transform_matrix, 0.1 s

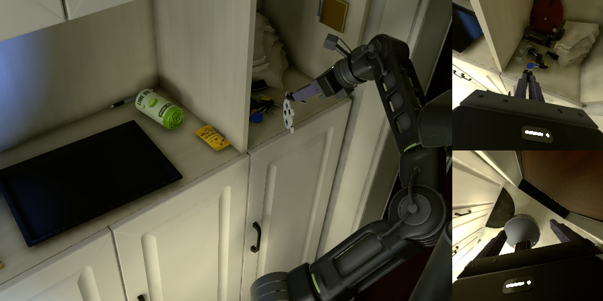R 433 -199 1148, 0 0 -100, 0 -100 0, 110. L 554 175 1280, 40 57 -72, 82 -58 0, 8. Camera -447 264 1985, 74 7 -67, 11 -99 2
right matrix: 1.000 0.000 -0.001 0.433 0.000 -1.000 0.001 -0.199 -0.001 -0.001 -1.000 1.148; gripper: 0.110
left matrix: 0.414 0.816 0.402 0.554 0.589 -0.577 0.566 0.175 0.694 0.002 -0.720 1.280; gripper: 0.008

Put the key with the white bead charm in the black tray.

right matrix: 1.000 0.000 0.002 0.434 0.000 -1.000 0.001 -0.199 0.002 -0.001 -1.000 1.148
left matrix: 0.407 0.823 0.396 0.505 0.588 -0.568 0.577 0.177 0.699 -0.002 -0.715 1.289; gripper: 0.007
